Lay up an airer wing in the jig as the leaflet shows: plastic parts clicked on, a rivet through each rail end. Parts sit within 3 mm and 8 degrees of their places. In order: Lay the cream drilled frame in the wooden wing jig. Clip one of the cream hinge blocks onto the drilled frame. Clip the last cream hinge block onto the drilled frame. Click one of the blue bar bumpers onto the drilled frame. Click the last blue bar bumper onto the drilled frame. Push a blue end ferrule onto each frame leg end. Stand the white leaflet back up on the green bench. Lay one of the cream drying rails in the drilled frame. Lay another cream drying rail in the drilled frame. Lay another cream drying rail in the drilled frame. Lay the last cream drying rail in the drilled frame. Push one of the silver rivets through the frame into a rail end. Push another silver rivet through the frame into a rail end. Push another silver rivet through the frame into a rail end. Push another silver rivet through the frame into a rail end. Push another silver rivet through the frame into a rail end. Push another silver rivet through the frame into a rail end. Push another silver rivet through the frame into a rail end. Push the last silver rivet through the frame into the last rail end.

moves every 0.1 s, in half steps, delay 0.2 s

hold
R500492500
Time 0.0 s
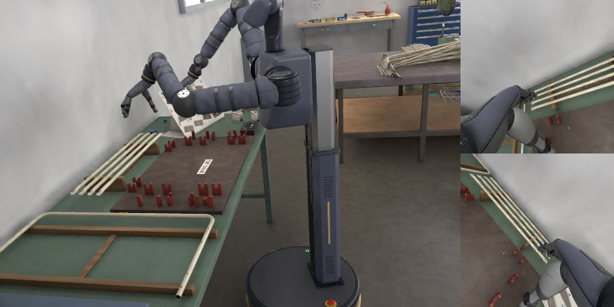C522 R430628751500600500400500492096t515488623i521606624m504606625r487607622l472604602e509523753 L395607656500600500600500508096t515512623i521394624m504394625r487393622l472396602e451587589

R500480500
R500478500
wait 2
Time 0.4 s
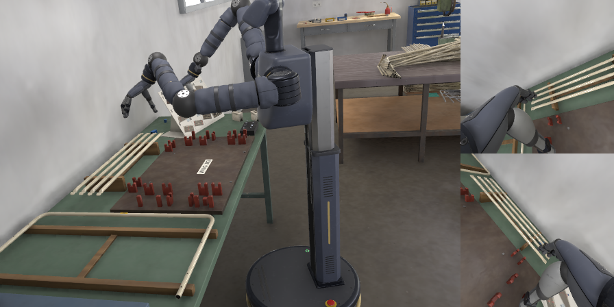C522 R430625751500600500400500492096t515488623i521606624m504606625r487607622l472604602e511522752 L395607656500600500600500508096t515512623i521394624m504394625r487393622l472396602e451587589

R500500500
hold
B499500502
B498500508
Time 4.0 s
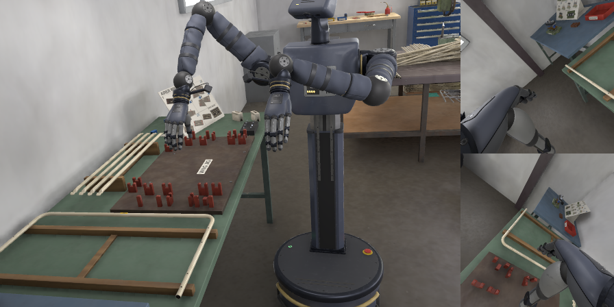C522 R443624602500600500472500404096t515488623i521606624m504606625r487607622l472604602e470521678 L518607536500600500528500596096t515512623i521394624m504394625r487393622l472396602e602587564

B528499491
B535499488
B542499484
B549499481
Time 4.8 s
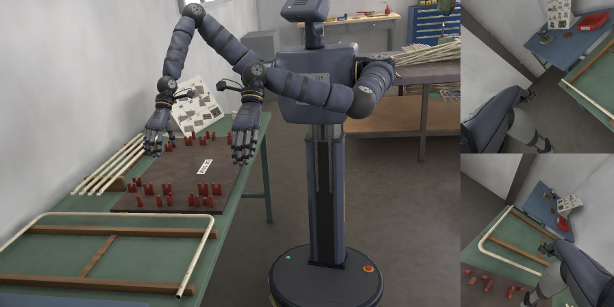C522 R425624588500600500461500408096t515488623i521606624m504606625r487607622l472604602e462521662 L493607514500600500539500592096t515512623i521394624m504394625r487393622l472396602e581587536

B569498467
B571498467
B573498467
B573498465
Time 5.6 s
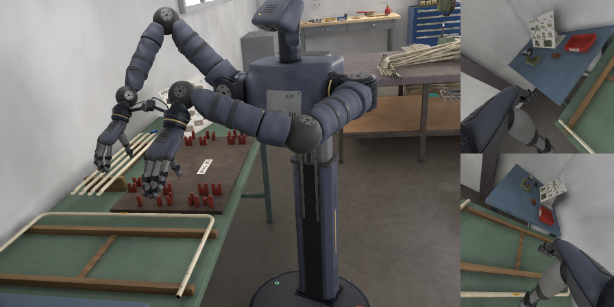C522 R385624565500600500442500418096t515488623i521606624m504606625r487607622l472604602e436521629 L436607478500600500558500582096t515512623i521394624m504394625r487393622l472396602e524587479

B563498469
B559499471
B554499474
B549499476
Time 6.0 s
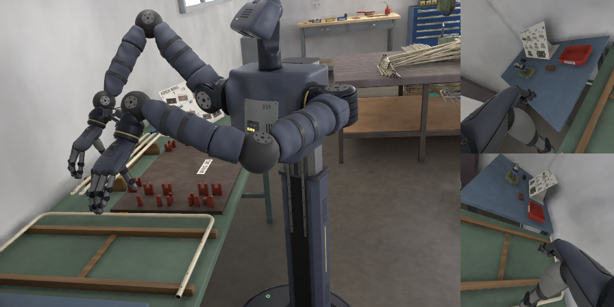C522 R369625559500600500436500423096t515488623i521606624m504606625r487607622l472604602e427521619 L412608468500600500564500577096t515512623i521394624m504394625r487393622l472396602e503587464

B543499478
B537499482
R502498501 L504498501 B530500486
B522500490
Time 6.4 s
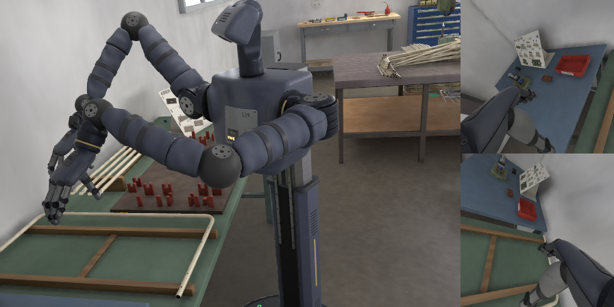C522 R355625555500600500431500428096t515488623i521606624m504606625r487607622l472604602e416521611 L392608461500600500569500572096t515512623i521394624m504394625r487393622l472396602e482587450

B514500492
B507500494
B502500495
B500500491
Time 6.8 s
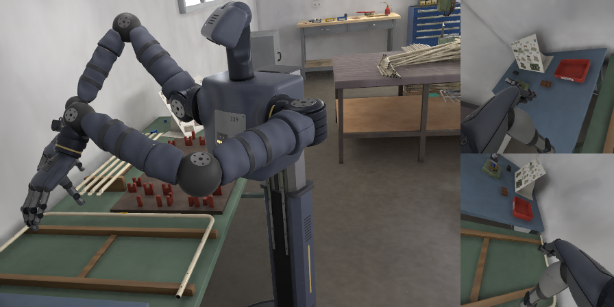C522 R349625552500600500429500430096t515488623i521606624m504606625r487607622l472604602e411521606 L384608458500600500571500570096t515512623i521394624m504394625r487393622l472396602e471587444

B500500483
B500500475
R500502502 L498500502 B500500468
B500500462
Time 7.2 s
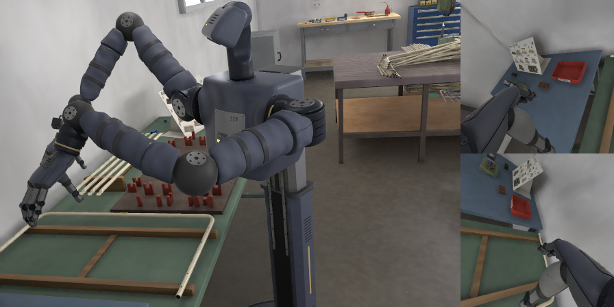C522 R350624559500600500426500433096t515488623i521606624m504606625r487607622l472604602e413521610 L381607463500600500574500567096t515512623i521394624m504394625r487393622l472396602e467587445

B500500456
R502498502 B500500450
L500500502 B500500444
R500500502 B500500438
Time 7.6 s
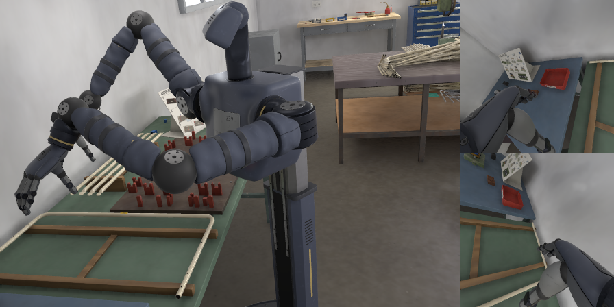C522 R352625576500600500419500441096t515488623i521606624m504606625r487607622l472604602e419521618 L372607478500600500581500559096t515512623i521394624m504394625r487393622l472396602e458587449

B500500433
B500500429
B500500425
B500500422
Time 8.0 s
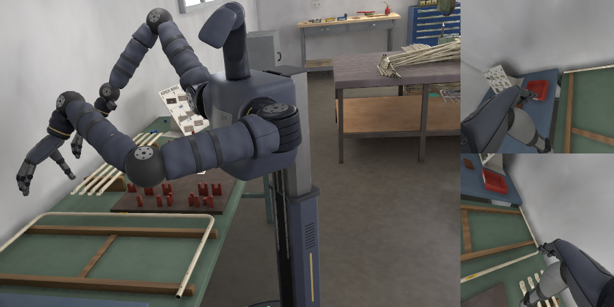C522 R360625605500600500410500457096t515488623i521606624m504606625r487607622l472604602e433522633 L361607505500600500590500543096t515512623i521394624m504394625r487393622l472396602e441587460

B500500419
R502498501 L500500502 B500500417
B500500415
L503498501 B500500414
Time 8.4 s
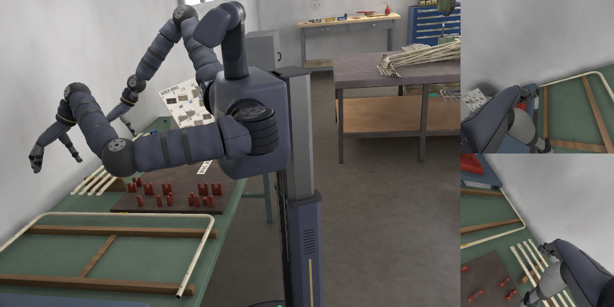C522 R378625638500600500402500480096t515488623i521606624m504606625r487607622l472604602e455522648 L356607540500600500598500521096t515512623i521394624m504394625r487393622l472396602e423587478

R502500499 B500500414
B500500414
B501500415
B501500417
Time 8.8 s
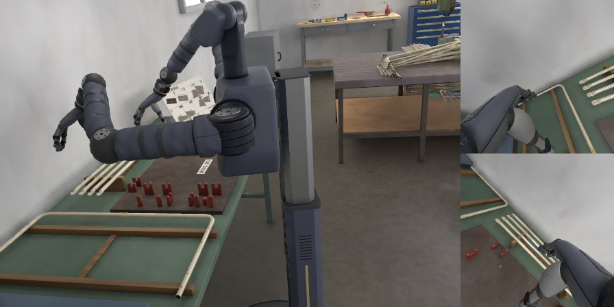C522 R405624668500600500400500505096t515488623i521606624m504606625r487607622l472604602e483522658 L359607579500600500600500495096t515512623i521394624m504394625r487393622l472396602e408587502

B500500420
B500500423
B500500426
B500500430
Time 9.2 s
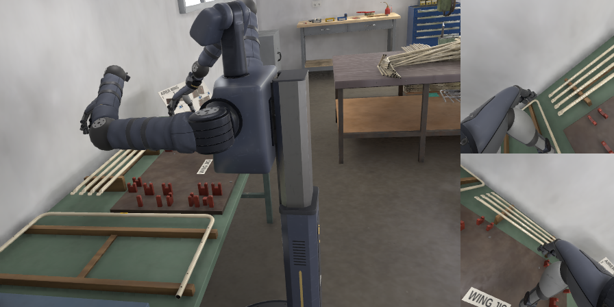C522 R437625690500600500404500529096t515488623i521606624m504606625r487607622l472604602e510522661 L371607614500600500596500471096t515512623i521394624m504394625r487393622l472396602e399587528

R498500499 B500500435
B500500441
L497500498 B500500446
L497500496 B500500452
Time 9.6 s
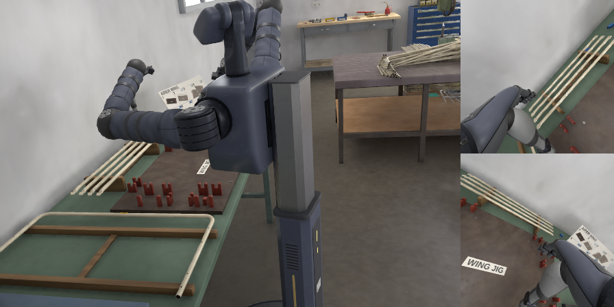C522 R471625702500600500413500549096t515488623i521606624m504606625r487607622l472604602e539522657 L389607643500600500587500451096t515512623i521394624m504394625r487393622l472396602e398587556

R499498497 B500500459
B500500466
R496498498 B500500472
B500500479
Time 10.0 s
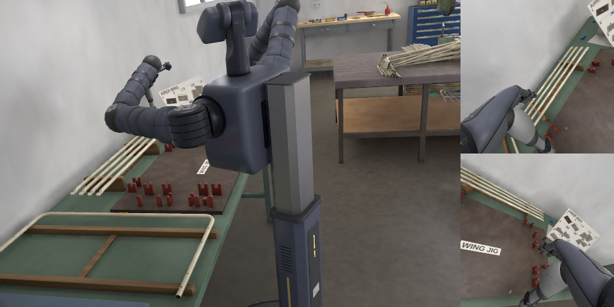C522 R489625705500600500419500559096t515488623i521606624m504606625r487607622l472604602e550522653 L401607656500600500581500441096t515512623i521394624m504394625r487393622l472396602e399587567

B500500487
R498500499 L497500497
hold
hold
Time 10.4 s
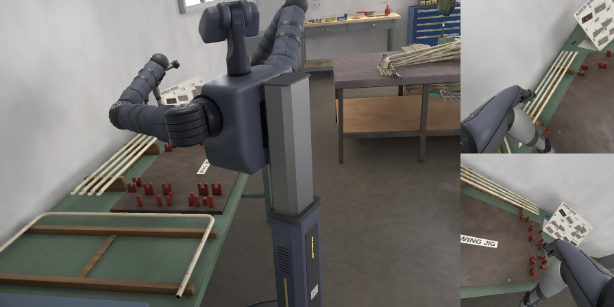C522 R497625706500600500423500564096t515488623i521606624m504606625r487607622l472604602e557521650 L407607662500600500577500436096t515512623i521394624m504394625r487393622l472396602e401587574

hold
R500500500
R500500500
hold
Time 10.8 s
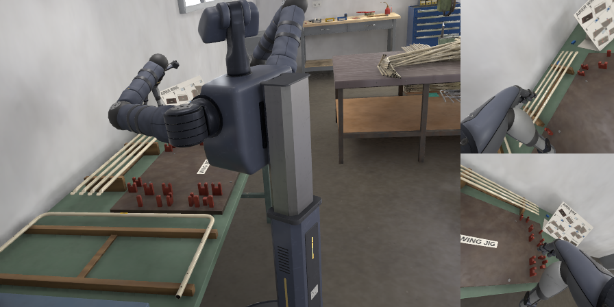C522 R497624706500600500423500563096t515488623i521606624m504606625r487607622l472604602e556521650 L407607661500600500577500437096t515512623i521394624m504394625r487393622l472396602e401587574

hold
R500502500 L500502500
R500512500e500514500 L500512500e500514500
R500528500e500528500 L500528500e500530500
R500542500e499540502 L500544500e498542499
R500552500e498546506 L500552500e499548497
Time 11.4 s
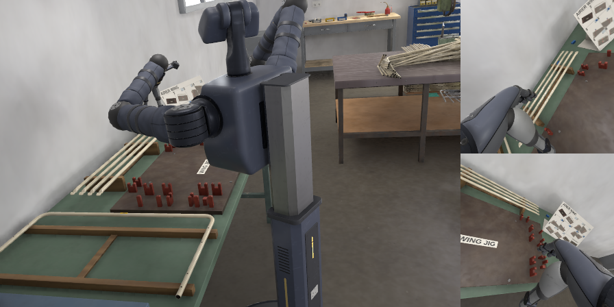C522 R497627706500600500423500563096t515488623i521606624m504606625r487607622l472604602e556524651 L407609661500600500577500437096t515512623i521394624m504394625r487393622l472396602e401590573

R501552498e498548506 L500552500e499548497
R501544498e499544502 L500544500e500544500
R500538500e500540500 L501538498e500540500
R500538500e500540500 L501536498e500538500
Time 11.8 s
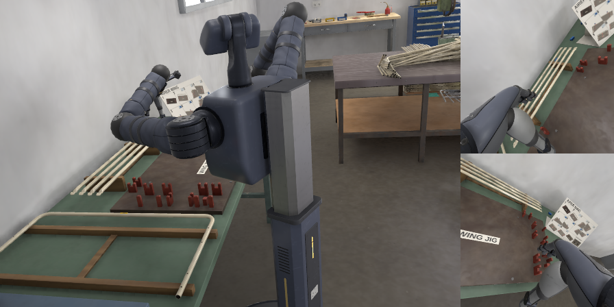C522 R497636706500600500423500563096t515488623i521606624m504606625r487607622l472604602e556532652 L407619661500600500577500437096t515512623i521394624m504394625r487393622l472396602e400598573

R500538500e500540500 L498538499e500540500
R500538500e501540498 L498538499e500540500
R500540500e501540498 L500542500e500540500
R500536500e499540496 L501536498e500538500
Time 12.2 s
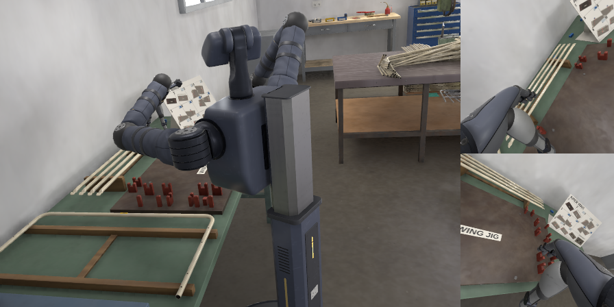C522 R497644706500600500423500563096t515488623i521606624m504606625r487607622l472604602e556540652 L406627661500600500577500437096t515512623i521394624m504394625r487393622l472396602e400606573

R501524498e501532492 L500524500e501530503
L500508500
hold
hold
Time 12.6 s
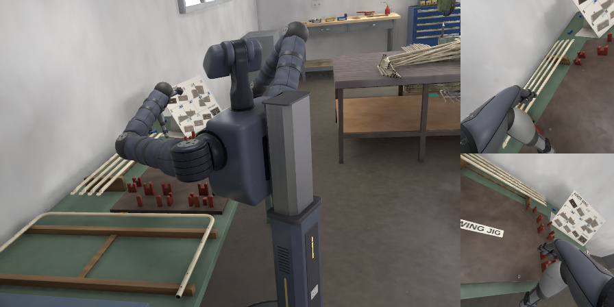C522 R497652706500600500423500563096t515488623i521606624m504606625r487607622l472604602e556548651 L406635661500600500577500437096t515512623i521394624m504394625r487393622l472396602e400614573

hold
hold
hold
Lr500504501
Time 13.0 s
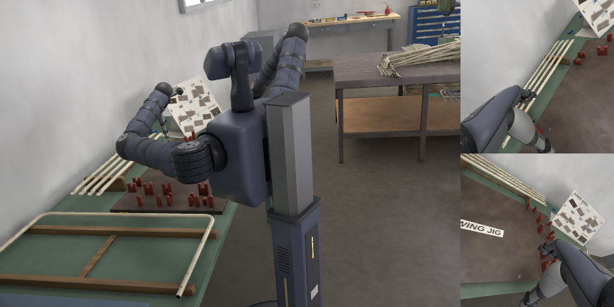C522 R497652705500600500423500563096t515488623i521606624m504606625r487607622l472604602e556549650 L407635661500600500577500437096t515512623i521394624m504394625r487393622l472396602e401614574

Li501500500m501500500r500524499l501512505
Li502500500m502500500r501558481l504543504
Li502500500r502559455l507563480
Lr503538450l506550456
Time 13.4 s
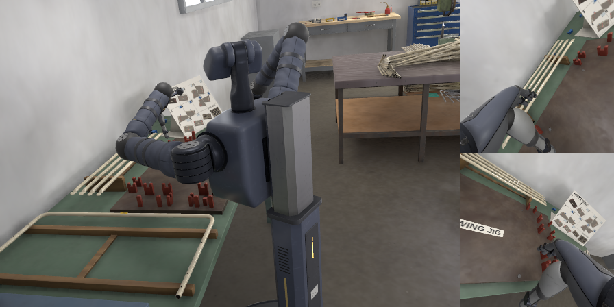C522 R497652705500600500423500563096t515488623i521606624m504606625r487607622l472604602e556549650 L407635661500600500577500437096t515512623i522394624m505394625r487410622l473403606e401614573

Lr501511468l503522458
Lr501501489l500502477
Ll500499492
Lr500500498l500499497
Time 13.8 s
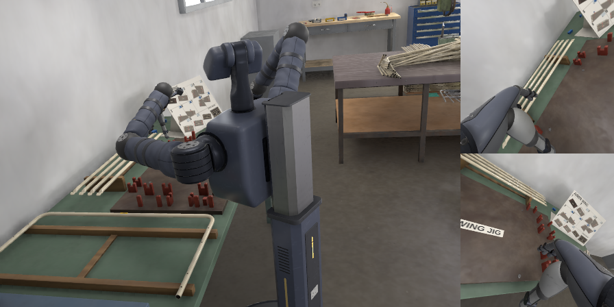C522 R497652705500600500423500563096t515488623i521606624m504606625r487607622l472604602e556549650 L407635661500600500577500437096t515512623i523394624m506394625r490461571l479462564e401614573

Rr500497501 Lr500499496l501499498
Ri501500500m501500500r500476499l501488505
Ri502500500m502500500r501442481l505457504 Lr500500498l500500499
Ri502500500r502440455l507437480 Lr500500499
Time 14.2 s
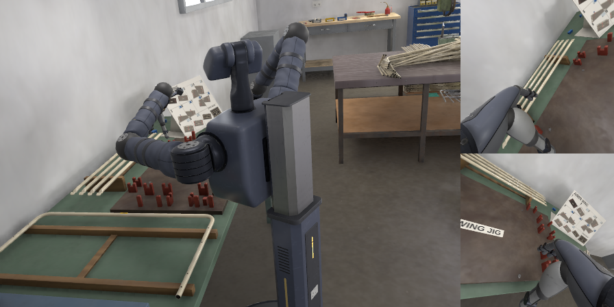C522 R497652705500600500423500563096t515488623i521606624m504606625r487605622l472604602e556549650 L407635661500600500577500437096t515512623i523394624m506394625r490460568l479461560e401614573

Rr502462451l505450456
Rr501489468l503478458
Rr501499489
Rr501500497l500502493
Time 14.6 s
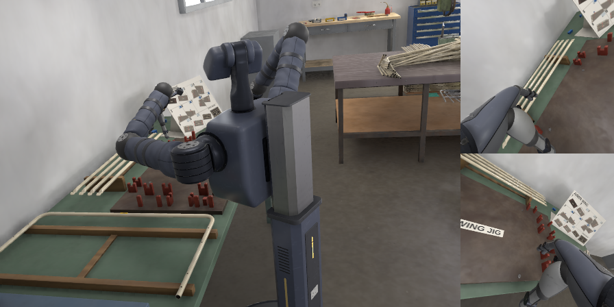C522 R497652705500600500423500563096t515488623i523606624m506606625r489540576l478537575e556549650 L407635661500600500577500437096t515512623i523394624m506394625r490460566l478461560e401614573

Rr501500498l500501496
R497500501r500501496
R497498503501502504500r500501496
R496498505501504509500
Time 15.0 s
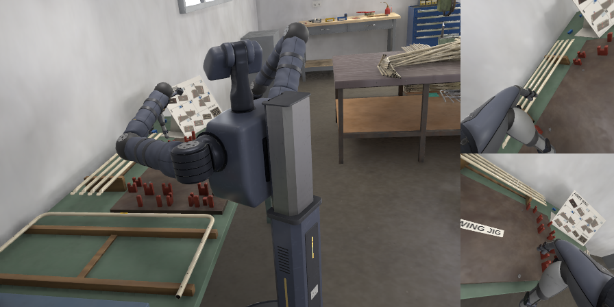C522 R497652705500600500423500563096t515488623i523606624m506606625r490539570l478539561e556549650 L407635661500600500577500437096t515512623i523394624m506394625r490460566l478461560e401614573

R495498507502504513500
R493498508501506515500
R492496510502508520500
R489496513501510522500
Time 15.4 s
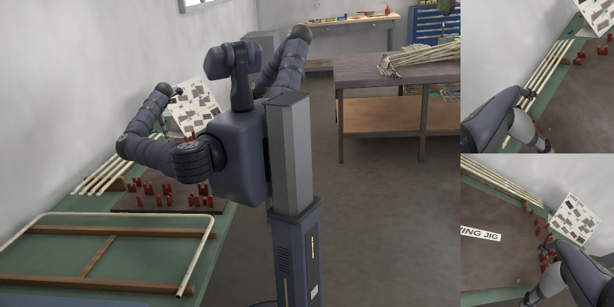C522 R495651707493600501425494565096t515488623i523606624m506606625r490540566l479539560e559551651 L407635661500600500577500437096t515512623i523394624m506394625r490460566l478461560e401614573

R488496515502512524500
R486498516502514526500
R484502516501514528500e552560516
R481506517499516527500e553572518
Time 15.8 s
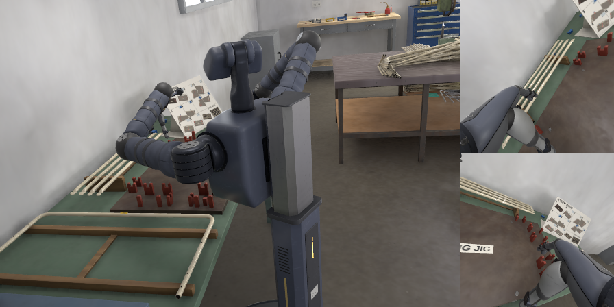C522 R492651710477597503432481571096t515488623i523606624m506606625r490540566l479539560e568558653 L406635661500600500577500437096t515512623i523394624m506394625r490460566l478461560e401614573

R480510514497518527500
R475516510493518525500e542586521
R467520503491516525500e532592524
R457526496488514521500e522598527
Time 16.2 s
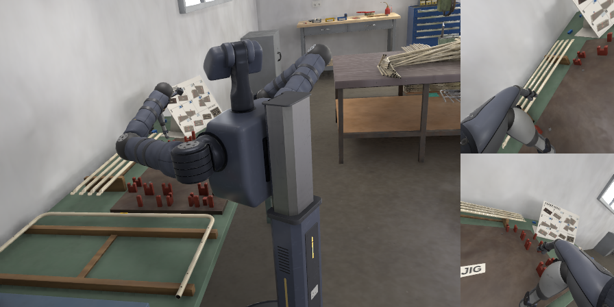C522 R488652713458591506446470579096t515488623i523606624m506606625r490540566l479539560e578572657 L407635661500600500577500437096t515512623i523394624m506394625r490460566l478461560e401614573

R446532485483512518500e511604529
R433534473480508514500e500608532
R422534456477502511500e482606534
R409532439474492508500
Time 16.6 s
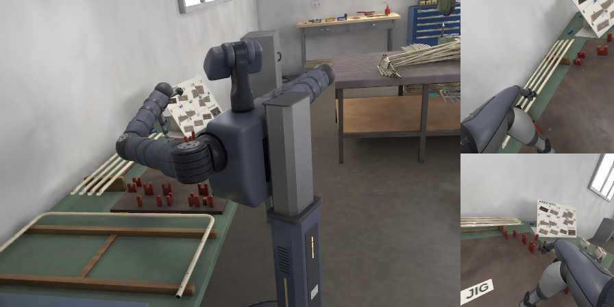C522 R475659710445583500459473587096t515488623i523606624m506606625r490540566l479539560e583598664 L407635661500600500577500437096t515512623i523394624m506394625r490460566l478461560e401614573

R397528418472484503500
R389516398472474501500e434594537
R384502377475464500500e417580537
R387488357478454497500e403568536
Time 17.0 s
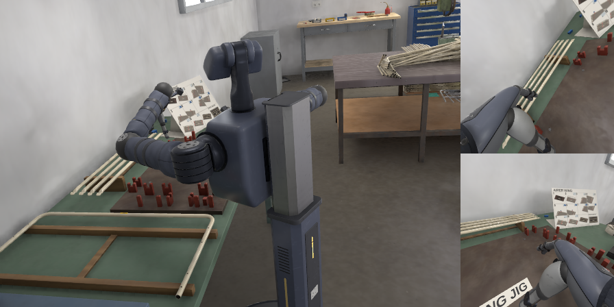C522 R457664696443580480453488588096t515488623i523606624m506606625r490540566l479539560e577615670 L407635661500600500577500437096t515512623i523394624m506394625r490460566l478461560e401614573

R396476335480444495500e390560532
R409462322487434495500e385546528
R427452318492428497500e374528522
R444452324503426499500e372516515
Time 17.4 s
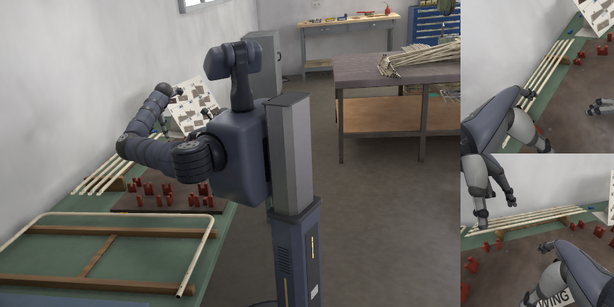C522 R434661663458575450425502566096t515488623i523606624m506606625r490540566l479539560e557630677 L407635661500600500577500437096t515512623i523394624m506394625r490460566l478461560e401615574

R459460338514426503500e371506506
R466470353523426508500e374496499
R474476366528428510500e374488490
R484478374532430511500e379478483
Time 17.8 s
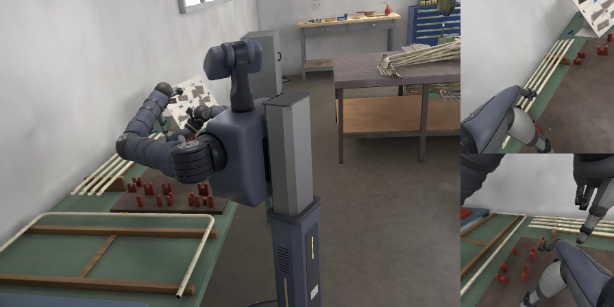C522 R424652626490579439401500516096t515488623i523606624m506606625r490540566l479539560e529635680 L406635661500600500577500437096t515512623i523394624m506394625r490460566l478461560e401614573

R497480380532432511500e385470477
R505484387531434513500e395462472
R512488398530436512500e400462463
R517492408530438510500e410462460
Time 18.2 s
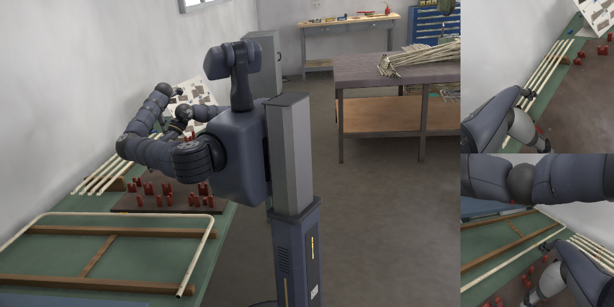C522 R423648600510591460407495464096t515488623i523606624m506606625r490540566l479539560e503630677 L406635661500600500577500437096t515512623i523394624m506394625r490460566l478461560e401614574

R520496418531442509500e416458456
R523498428529446508500e428452458
R525500439527450507500e440458460
R524502449523454506500e445462456
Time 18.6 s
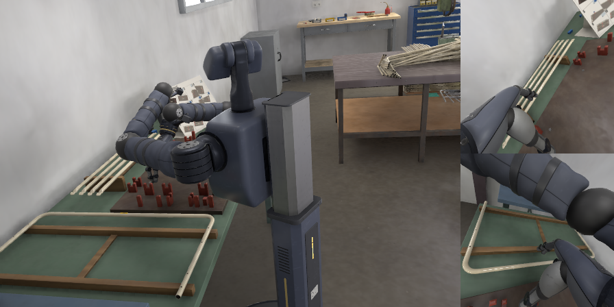C522 R426647582515598488432502427096t515488623i523606624m506606625r490540566l479539560e483621669 L406635661500600500577500437096t515512623i523394624m506394625r490460566l478461560e401614574

R522504455521458505500e453466458
R519504462520462505500e463468466
R519504470518468504500e469472466
R516504478514474503500e476480473
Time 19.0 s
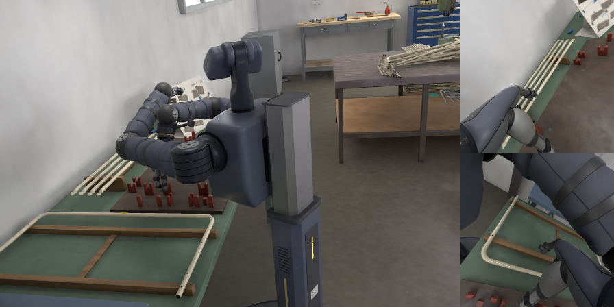C522 R431648572511599510460514410096t515488623i523606624m506606625r490540566l479539560e471613660 L407635661500600500577500437096t515512623i523394624m506394625r490460566l478461560e401614574

R512504483512480502500e481484476
R508504488508486501500e487484483
R505502491504490499500e491492489
R501498496502496501500
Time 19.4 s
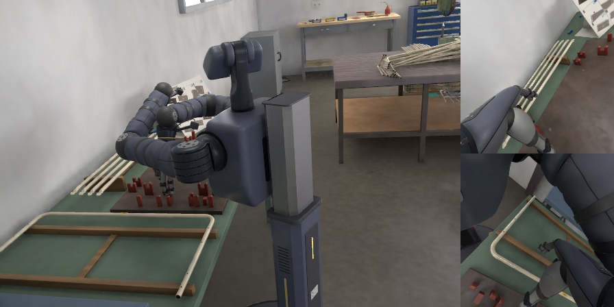C522 R434649568506597522476523406096t515488623i523606624m506606625r490540566l479539560e465608653 L407635661500600500577500437096t515512623i523394624m506394625r490460566l478461560e401614573

hold
hold
hold
R498514493t500505501i500492501m500495500 L484502490t500495501i501508501m500505500
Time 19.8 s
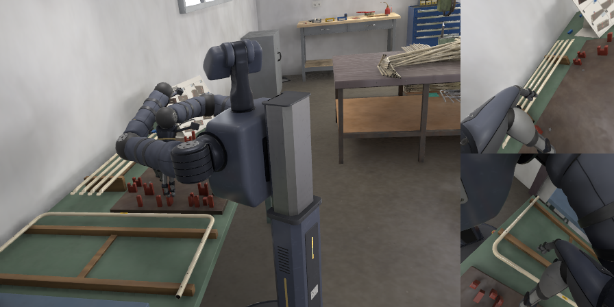C522 R435649568506597524479525405096t515488623i523606624m506606625r490540566l479539560e464606652 L407635661500600500577500437096t515512623i523394624m506394625r490460566l478461560e401614573

R497532484t500512501i500485501m500488500 L467504480t500488501i501515501m500512500
R495558479i501486501m500488500 L437510463500498500500i500514501m500512500
R495576479t500513500i501489500m500488500 L411514450t500487500i500511500m500512500
R499582491t500513500i500489500m500488500 L395516443t500487500i500511500m500512500
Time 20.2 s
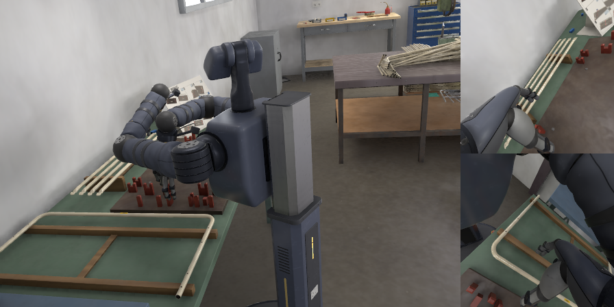C522 R434653566506597524479524405085t515496624i523594626m506598625r490540566l479539560e463608651 L402635659500600500577500437085t515504624i524406626m506402625r490460566l478461560e398615571

R502574505t500514500i500489500m500488500 L391516437502498501500t500486500i500511500m500512500e450512425
R504554512t500513500i500489500m500488500 L391516435501496503500t500487500i500511500m500512500
R503534510t500511500i500488500m500488500 L394516434t500489500i500512500m500512500
R501516504t500510500i500494500m501488500 L395516430499496502500t500490500i500506500m500512500
